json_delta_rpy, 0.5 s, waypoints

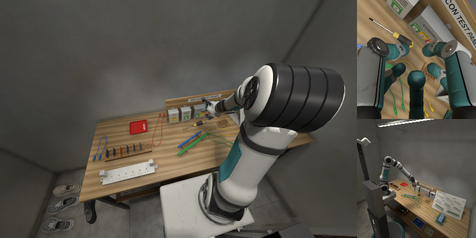R 551 -177 275, 64 2 -77, -10 -99 -11, 36, tips 0 -31 147, 27 -9 147, 16 21 147, 12 -17 94, -25 -8 147. Base. Head -14 49. Camera 17 167 878, 64 -16 -75, -24 -97 0

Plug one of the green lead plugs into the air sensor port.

{"arm": {"position": {"x": 15.5, "y": -68.9, "z": -28.2}, "rotation": {"roll": 4.5, "pitch": 1.5, "yaw": -31.2}, "thumb": {"thumb_x": 0.0, "thumb_y": 0.1, "thumb_z": 0.0}, "index": {"index_x": 0.3, "index_y": -0.3, "index_z": 0.0}, "middle": {"middle_x": 0.0, "middle_y": -0.1, "middle_z": 0.0}, "ring": {"ring_x": 0.0, "ring_y": -0.1, "ring_z": -0.3}, "little": {"little_x": 0.1, "little_y": 0.0, "little_z": 0.0}}, "base": {"forward": 0.0, "left": 0.1, "turn_left": 0.0}, "head": {"pan": 0.1, "tilt": 0.0}}
